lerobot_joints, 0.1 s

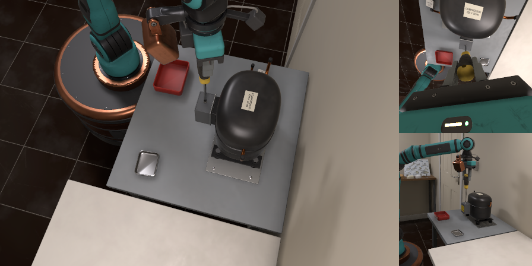R joints 12 2 77 0 100 122, 648 -126 311, 0 0 -100, 72 -69 1, 31. Camera 876 -419 864, -24 27 -93, 79 61 -3
{"j1.pos": 12.1, "j2.pos": 2.0, "j3.pos": 77.4, "j4.pos": -0.1, "j5.pos": 100.1, "j6.pos": 121.5, "grip.pos": 28}

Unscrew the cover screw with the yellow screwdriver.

{"j1.pos": 12.1, "j2.pos": 1.7, "j3.pos": 78.2, "j4.pos": 0.1, "j5.pos": 99.7, "j6.pos": 88.0, "grip.pos": 20}
